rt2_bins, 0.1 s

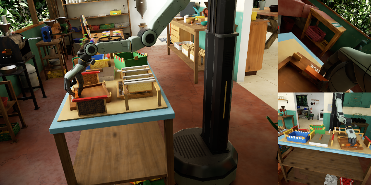R 815 219 914, 0 8 -100, 97 26 2, 12, tips 20 41 148, 30 72 150, 8 71 150, -14 52 67. Base. Camera 537 1425 1403, -6 -91 -40, -99 10 -8

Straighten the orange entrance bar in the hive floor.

0 128 128 127 127 127 129 255 128 128 128 128 128 128 128 128 128 128 128 128 128 128 128
